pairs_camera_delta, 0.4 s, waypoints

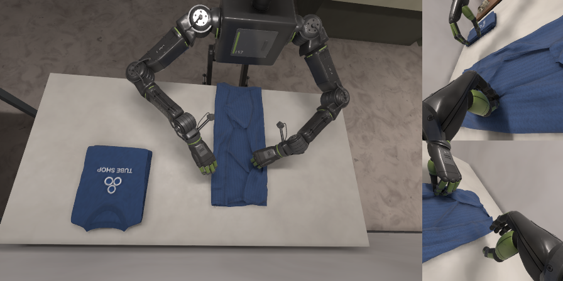R -13 96 845, 3 47 88, 59 70 -39, 44, tips 15 18 124, 21 76 125, 4 76 125, -13 77 122, -27 79 109. L 213 86 953, -14 32 94, 95 -23 22, 0, tips 15 -34 124, 20 -47 125, 5 -47 125, -12 -47 122, -28 -49 109. Base. Camera 1740, 10 -31 -95

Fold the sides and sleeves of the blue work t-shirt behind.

R: position x=+0 y=+0 z=+0 rotation rx=-0.1 ry=+0.1 rz=+0.5 grip=+1 thumb thumb_x=+0 thumb_y=-1 thumb_z=+0 index index_x=+0 index_y=+1 index_z=+0 middle middle_x=+0 middle_y=+0 middle_z=+0 ring ring_x=+0 ring_y=+0 ring_z=+0 little little_x=+0 little_y=+0 little_z=+0 | L: position x=-2 y=-5 z=-14 rotation rx=-0.3 ry=-0.4 rz=-1.1 grip=+1 thumb thumb_x=+2 thumb_y=-17 thumb_z=-5 index index_x=+0 index_y=+10 index_z=-4 middle middle_x=+0 middle_y=+4 middle_z=-2 ring ring_x=+0 ring_y=-1 ring_z=+0 little little_x=+0 little_y=-1 little_z=+0 | base forward=+0 left=+0 turn_left=+0.0
